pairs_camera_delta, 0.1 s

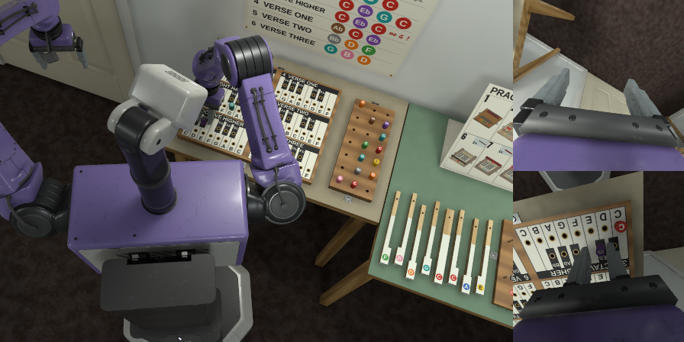R -159 -165 1411, -15 57 81, -94 -34 6, 29. L -509 -289 1220, -8 40 91, -99 4 -11, 94. Base. Camera 1290, 8 -40 -91

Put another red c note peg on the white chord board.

R: position x=+44 y=+4 z=-20 rotation rx=-0.1 ry=+0.0 rz=+0.0 | L: position x=+0 y=+0 z=+0 rotation rx=+0.0 ry=+0.0 rz=+0.0 | base forward=+0 left=+0 turn_left=+0.0
